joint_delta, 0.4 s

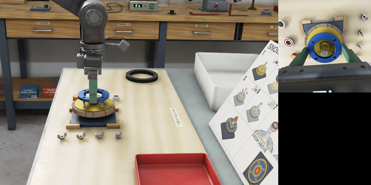R joints -8 33 90 0 57 6, 529 -1 94, 0 0 -100, 3 -100 0, 91. Torso joints 436. Base. Camera 581 -1016 500, 7 93 -37, 100 -7 4

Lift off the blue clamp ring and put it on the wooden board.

R504477460500564496490 B500500500
